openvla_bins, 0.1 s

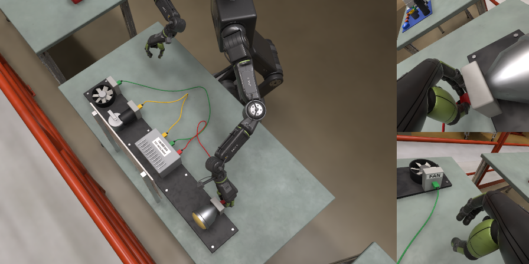R -222 -393 1950, -9 65 75, -98 -19 6, 30, tips 15 24 124, 23 69 125, 6 69 125, -10 40 66, -22 39 60. L 113 318 1740, -9 51 86, -68 -66 32, 13, tips 9 -33 123, 25 -60 125, 7 -62 125, -10 -43 56, -22 -42 51. Base. Camera 1787, -3 -41 -91

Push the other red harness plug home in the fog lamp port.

128 128 128 128 128 128 79 128 128 128 128 128 128 128 128 128 128 128 128 128 128 128 128 128 128 128 128 128 0 128 128 128 128 128 128 128 128 128 128 128 128 128 128 128 128 128 128
